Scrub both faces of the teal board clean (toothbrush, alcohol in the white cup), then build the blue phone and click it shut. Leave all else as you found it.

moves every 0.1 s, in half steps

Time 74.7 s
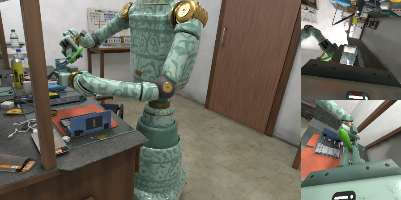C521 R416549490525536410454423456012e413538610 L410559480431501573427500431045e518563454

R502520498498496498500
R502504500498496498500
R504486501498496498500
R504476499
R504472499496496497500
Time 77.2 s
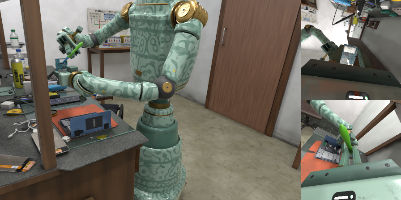C521 R416543490537529412453423456012e413539608 L409559480431500573427500431045e518563454

R502496500
R502512498498498498500
R502522498498496498500
R504524499498496498500
R504526501
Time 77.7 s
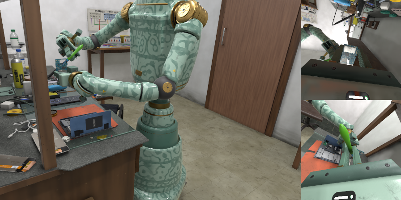C521 R416546490538527412454423456012e414541607 L410560480431501573427500431045e518563454

R504526501498496498500
R502526498
R502522498498496498500
R502504498
R504486501498496498500
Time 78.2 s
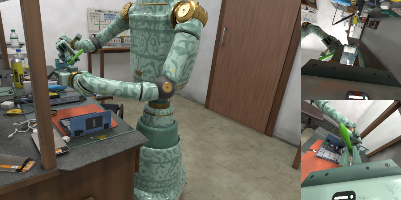C521 R416550490541526412454423456012e416544606 L409559480431500573427500431045e518563454

R504476501498496498500
R504474499498496498500
R504472499496496497500
R504472499
R502472498496496497500
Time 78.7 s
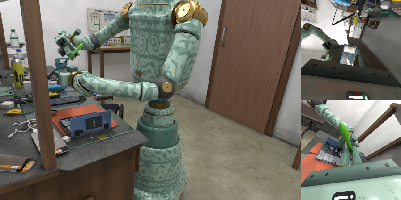C521 R417544490543524413453423456012e414542606 L409559480431500573427500431045e518563454

R502476500
R502494500
R502514500498498500500
R502524498498496498500
R502524498498496498500
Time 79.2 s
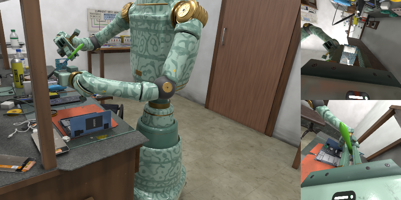C521 R417545490546522414454423456012e414542605 L410560480431500573427500431045e518563454

R502524498498496498500
R504524501
R504524501498496498500
R500520500
R485504506
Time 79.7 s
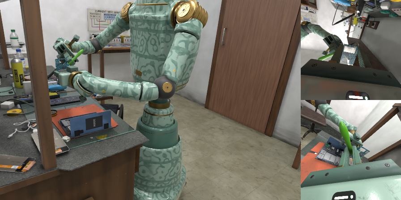C521 R416551490548520415454423456012e417546604 L409559480431500573427500431045e518563454

R466484512498498498500
R440470508498496498500
R424462498498496498500
R416458491498496498500
R423462490498496498500
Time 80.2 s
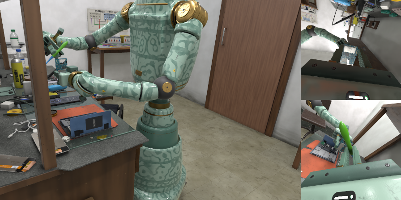C521 R398542490552517416453423456012e411540597 L409559480431500573427500431045e518563454

R452476494
hold
hold
hold
R484490498498498500500
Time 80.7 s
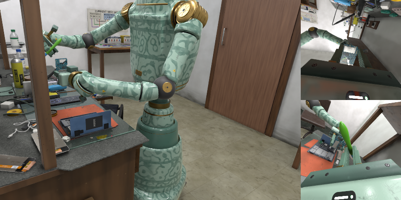C521 R393540490552517416453423456012e409538593 L409559480431500573427500431045e518563454

R468484496e494494471
R476488497e497498477
hold
hold
hold
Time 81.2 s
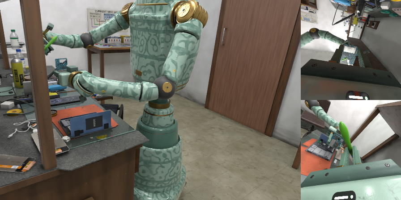C521 R389538489553516417454423456012e408537589 L409559480431500573427500431045e518563454

hold
R499508506505496505500
R498518512511490510500
R498528518516486516500
R499536522519482521500
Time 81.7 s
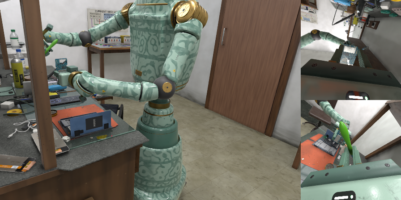C521 R389543492557528423464424446012e406534588 L409559480431500573427500431045e518563454

R497538526521482521500
R497538526521482523500
R495538526521482523500
R495536526521482521500
R495536526523480521500
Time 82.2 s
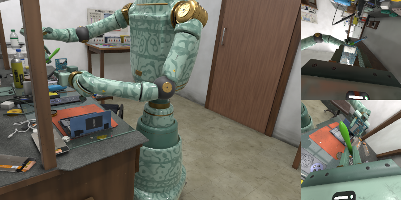C521 R387554499561554442490432427012e403528585 L409559480431500573427500431045e518563454

R494538527523480523500
R494536527521482523500
R492536527521482523500
R492536527521482523500
R493534525521482521500
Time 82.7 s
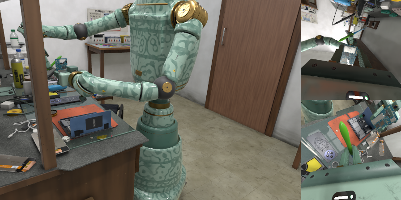C521 R385564507555576466517450415012e401524581 L409559480431500573427500431045e518563454

R492534527521482521500
R490534527521482523500
R490534527521480523500
R490534527521480521500
R490532527521482521500
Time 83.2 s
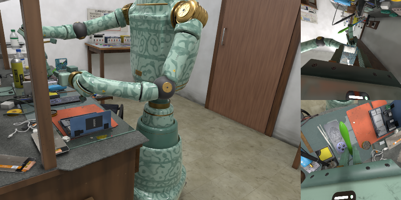C521 R382574514542590492541474413012e401522578 L409559480431500573427500431045e518563454

R488532529521482523500
R488532527521482523500
R491534525521482521500
R493546521516486516500
R494558515511490512500
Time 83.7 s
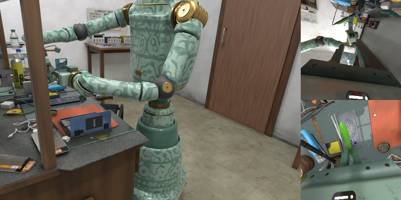C521 R380585521525596514557498418012e402524575 L409559480431500573427500431045e518563454

R497560508505494507500
R500556502
R500548500500500502500
R500538500
R502522500
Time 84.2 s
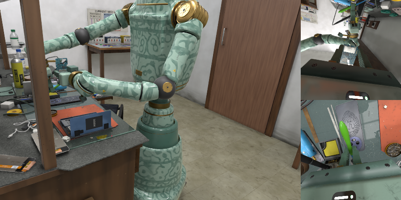C521 R379597521521596516558500419012e405530572 L410559480431500573427500431045e518563454

hold
hold
hold
hold
hold
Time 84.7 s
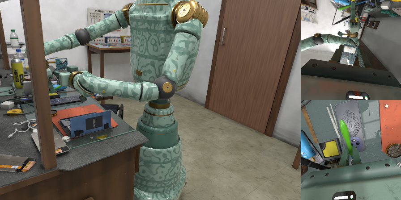C521 R379598521521596516558500419012e405531572 L410559480431500573427500431045e518563454

hold
R502502502
R502480502
R502450502
R502422498498502498500
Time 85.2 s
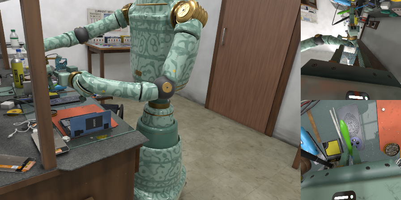C521 R379591521522596516558500419012e404528573 L409559480431500573427500431045e518563454

R505416495497504494500
R508432487490510487500
R511452477483518479500
R514462474479520477500
R514464472477520477500
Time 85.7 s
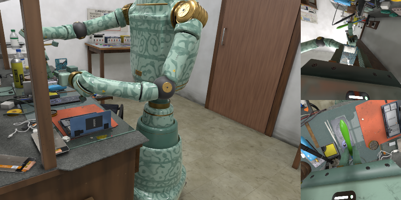C521 R382576516538593499545480413012e401522577 L409559480431500573427500431045e518563454

R514464472477520477500
R512464473477520477500
R512462473477518477500
R512460471477518477500
R512462471479520477500
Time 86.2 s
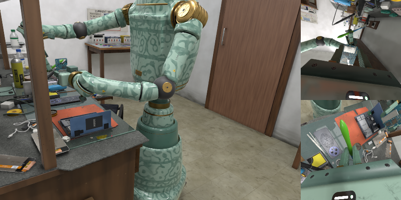C521 R385565508554579471522454414012e401522580 L409559480431500573427500431045e518563454

R510462473479520477500
R510460473477520479500
R510460473477520479500
R510460473479518477500
R508460473479518477500
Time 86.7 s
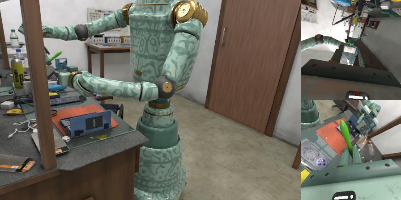C521 R387555500560559446495435424012e402525583 L409559480431500573427500431045e518563454

R508460473477520477500
R507458475477520477500
R507458475477520477500
R507460475477520477500
R509462475479518479500e518534513
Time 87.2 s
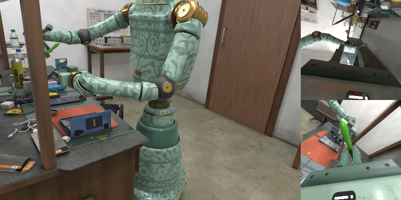C521 R389544493558532425467425443012e404531588 L409559480431500573427500431045e518563454

R515464480481518479500
R532474486484516484500
R553488497489512490500
R578504506497508496500
R593514513500506500500
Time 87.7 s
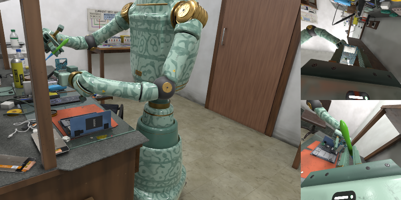C521 R403541491550519416453424455012e411540597 L409559480431500573427500431045e518563454

R588510508
R573502498502500500500
R550496491502500500500
R528490488
R511492493
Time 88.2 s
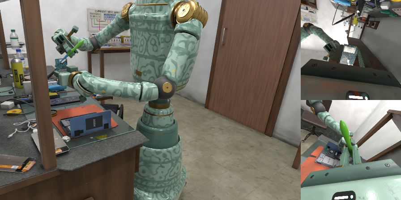C521 R417540489549520415453424455012e414543603 L409559480431500573427500431045e518563454

hold
R500498500
hold
hold
hold
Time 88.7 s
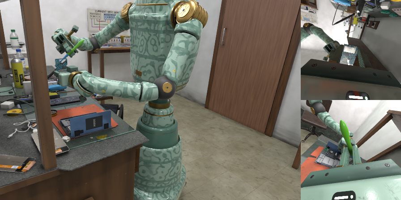C521 R417540489549520415453424455012e414543602 L409559480431500573427500431045e518563454

R483504520
R467510538
R464518544503500506500
R469528538506498515500
R487534522509498523500
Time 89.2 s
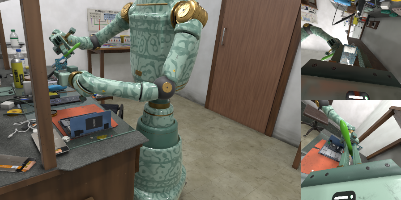C521 R410545498548526416459422452012e414541608 L409559480431500573427500431045e518563454

R505538509512498532500
R512540504514498534500
R512540504514496534500
R512540504512496534500
R510538503512498534500
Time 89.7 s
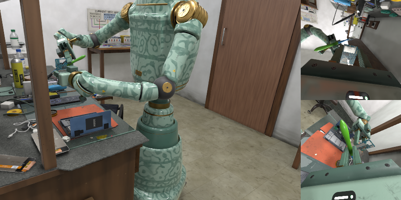C521 R412557499538550422486420442012e413539610 L409559480431500573427500431045e518563454

R510538503514498534500
R510538503514496534500
R509538505514496534500
R509538505514498534500
R510536503512498534500
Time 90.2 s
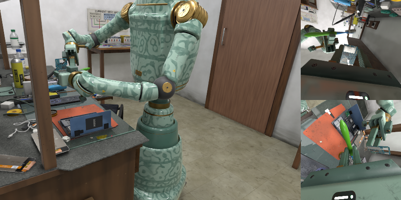C521 R415567500521569431513428432012e413538610 L409559480431500573427500431045e518563454

R510536503512498534500e508516489
R507536505514498534500
R507536505514498534500
R507536505514496534500
R507536505511496536500
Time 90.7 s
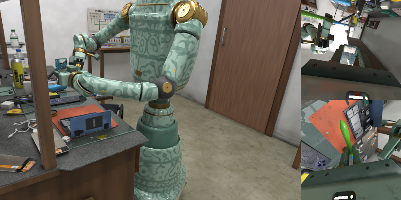C521 R416578502498580440537445425012e415542606 L409559480431500573427500431045e518563454

R508534503511498536500
R507534505514498534500
R507534505514498534500
R507532505514498534500
R508532503512498534500
